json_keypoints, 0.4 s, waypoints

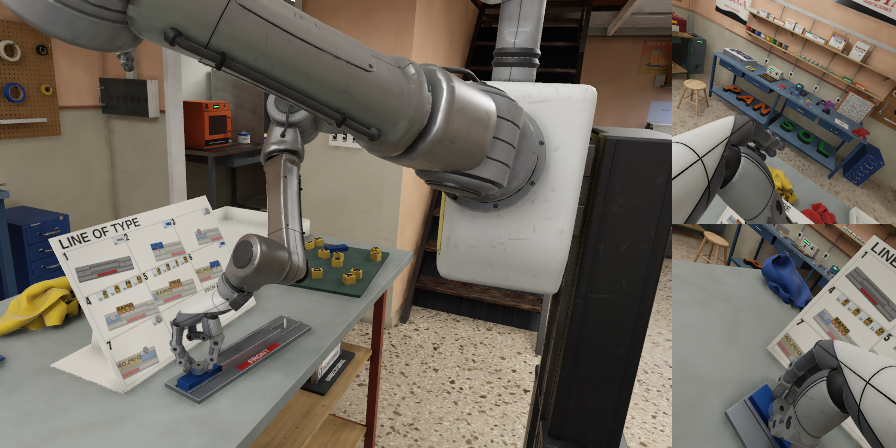R 529 130 47, -1 2 -100, 99 17 -1, 20, tips 16 33 134, 26 68 136, 7 70 136, -11 43 71. L 583 102 588, 43 -70 -57, -80 -59 11, 104, tips 9 10 133, 25 -112 135, 6 -113 135, -11 -113 131. Base. Camera 59 791 542, 30 -91 -27, -94 -33 4
{"right": {"points": [529.9, 127.5, 167.4, 509.2, 126.4, 47.5, 548.4, 133.2, 47.3], "thumb": [15.7, 33.2, 134.3], "index": [25.9, 68.5, 135.7], "middle": [6.6, 69.9, 136.3], "ring": [-10.6, 43.3, 71.1]}, "left": {"points": [530.6, 185.5, 655.6, 533.1, 65.2, 594.4, 632.3, 137.9, 580.7], "thumb": [8.8, 9.9, 133.1], "index": [24.9, -112.5, 134.8], "middle": [6.5, -112.5, 135.3], "ring": [-11.4, -113.3, 131.3]}, "base": [0.0, 0.0, 0.000]}

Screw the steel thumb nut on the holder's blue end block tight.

{"right": {"points": [526.5, 127.4, 165.1, 516.2, 133.0, 45.1, 537.1, 120.8, 45.1], "thumb": [16.5, 37.1, 133.5], "index": [25.8, 67.8, 136.0], "middle": [6.6, 63.0, 133.0], "ring": [-10.6, 43.3, 71.2]}, "left": {"points": [530.2, 186.2, 655.6, 532.8, 65.9, 594.4, 631.9, 138.6, 580.7]}, "base": [0.0, 0.1, 0.000]}
